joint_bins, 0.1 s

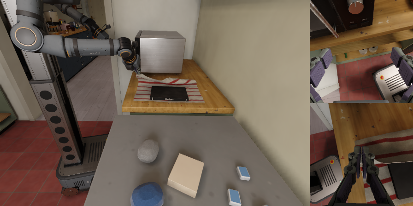R joints -20 17 108 58 -66 114, 398 -135 979, 33 64 -69, 88 -48 -3, 2. L joints -64 49 135 -12 -22 37, 296 226 1026, 69 -25 -68, -40 -91 -7, 106. Torso joints 934. Camera 282 -965 1273, 22 83 -52, 97 -24 3

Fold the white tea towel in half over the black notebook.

123 139 127 128 137 136 0 128 128 128 127 128 129 255 128
